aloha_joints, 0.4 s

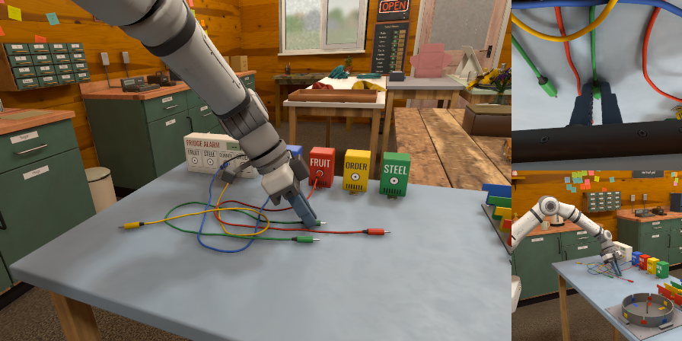R joints -14 47 81 -40 49 100, 731 52 17, 26 -44 -86, 87 50 1, 10. Torso joints 383. Camera 290 -189 312, 72 59 -37, 62 -78 -4
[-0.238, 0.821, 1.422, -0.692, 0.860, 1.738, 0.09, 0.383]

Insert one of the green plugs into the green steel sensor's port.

[-0.226, 0.763, 1.414, -0.661, 0.882, 1.639, 0.00, 0.383]
